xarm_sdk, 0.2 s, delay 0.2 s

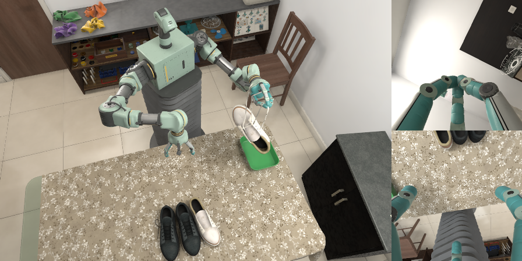R 490 -279 472, -1 -1 -100, -90 -44 1, 128, tips 0 -73 147, 62 36 147, -62 36 147. L 677 73 709, 84 -50 21, -31 -76 -57, 0, tips 0 7 149, 4 -2 147, -6 -1 148. Base. Camera 994 -568 1564, -41 32 -85, 64 77 -1
right.set_servo_cartesian([490.3, -279.3, 472.1, 179.3, -0.5, -64.0])
right.set_gripper_position(767)
right.move_thumb(0.0, -73.4, 147.2)
right.move_index(61.9, 35.7, 147.5)
right.move_middle(-62.0, 35.7, 147.4)
left.set_servo_cartesian([677.3, 72.8, 708.7, -70.0, -52.7, -136.7])
left.set_gripper_position(0)
left.move_thumb(0.0, 7.5, 148.6)
left.move_index(4.0, -1.6, 147.5)
left.move_middle(-5.9, -1.2, 148.0)
base.move(0.0, 0.0, 0.0)

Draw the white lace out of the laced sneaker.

right.set_servo_cartesian([463.9, -291.7, 456.2, 179.2, -0.4, -81.7])
right.set_gripper_position(850)
right.move_thumb(0.0, -82.8, 146.5)
right.move_index(71.1, 41.4, 146.4)
right.move_middle(-70.9, 41.0, 146.1)
left.set_servo_cartesian([663.2, 38.0, 639.0, -70.5, -53.3, -136.3])
left.set_gripper_position(247)
left.move_thumb(0.0, -22.4, 128.7)
left.move_index(-27.7, 16.5, 118.1)
left.move_middle(27.3, 15.8, 117.8)
base.move(0.0, -0.1, 0.0)
